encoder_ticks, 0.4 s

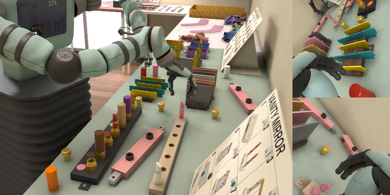R joints 76 -1 -57 68 55 -90 79, 517 182 111, -1 -1 -100, 91 41 -1, 39, tips 13 13 104, 20 65 105, 5 66 105. L joints 79 139 -131 135 -32 11 88, 207 432 87, 0 0 -100, -90 43 0, 49, tips 13 -8 104, 20 -70 106, 5 -70 105. Torso joints 221. Base. Camera 889 -613 513, -48 76 -43, 84 54 1
2914,2035,1404,2820,2672,1021,2944,39,13,13,104,20,65,105,5,66,105,2943,3629,559,3580,1684,2168,3050,49,13,-8,104,20,-70,106,5,-70,105,221,0,0,2048

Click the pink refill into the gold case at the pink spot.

2920,2030,1401,2791,2660,1052,2924,39,13,13,104,20,65,105,5,66,105,2943,3629,559,3580,1684,2168,3050,49,13,-8,105,20,-70,106,5,-70,106,221,0,0,2048
